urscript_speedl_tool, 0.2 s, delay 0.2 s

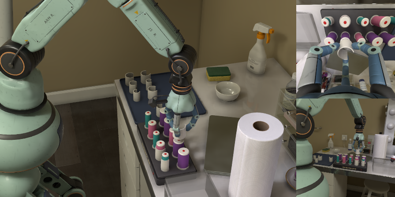R 98 954 1163, 0 100 0, 28 0 96, 35, tips 0 -25 146, 22 13 146, -22 13 146. Base. Camera 1101, 0 58 81, 100 0 0

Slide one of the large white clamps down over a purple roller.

speedl(in_tool([0.001, -0.002, 0.049, 0.00, 0.00, 0.00]), a=5)
rq_move(219)
set_thumb([0.000, 0.000, 0.000])
set_index([0.000, 0.000, 0.000])
set_middle([0.000, 0.000, 0.000])
set_base([0.000, 0.000, 0.00])
